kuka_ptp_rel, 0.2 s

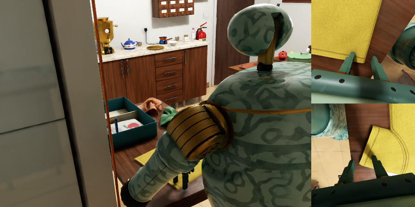R joints 17 47 -45 128 80 -118 1, 295 -223 800, -1 1 -100, 100 9 -1, 43. L joints 39 18 -65 107 84 -128 31, 351 51 802, -1 -1 -100, -100 -9 1, 43. Torso joints 341. Base. Camera -336 610 1520, 77 -51 -38, -57 -82 -5

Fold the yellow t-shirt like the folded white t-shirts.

R: PTP_REL {A1 -0.48, A2 -0.52, A3 -0.18, A4 -1.00, A5 -1.42, A6 1.05, A7 -1.08}
L: PTP_REL {A1 -0.65, A2 -0.07, A3 -0.02, A4 -0.84, A5 -1.63, A6 1.40, A7 -1.49}
